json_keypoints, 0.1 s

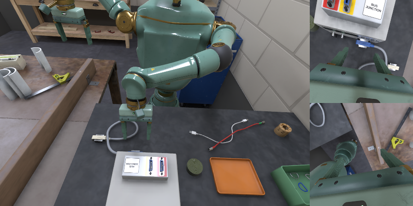R 299 -394 308, 0 0 -100, 0 -100 0, 110. L 583 -50 107, 39 9 -92, 19 -98 -2, 76. Base. Camera 867 52 595, -69 -10 -72, -20 98 5
{"right": {"points": [298.5, -394.1, 427.7, 298.8, -329.4, 307.6, 298.8, -459.3, 307.9]}, "left": {"points": [536.8, -60.7, 217.3, 592.1, -97.0, 106.3, 573.9, -2.8, 107.9]}, "base": [0.0, 0.0, 0.000]}

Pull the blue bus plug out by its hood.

{"right": {"points": [298.3, -393.8, 427.8, 298.7, -329.0, 307.7, 298.7, -459.0, 307.9]}, "left": {"points": [548.5, -62.4, 190.5, 606.8, -98.6, 80.9, 588.0, -4.5, 81.9]}}
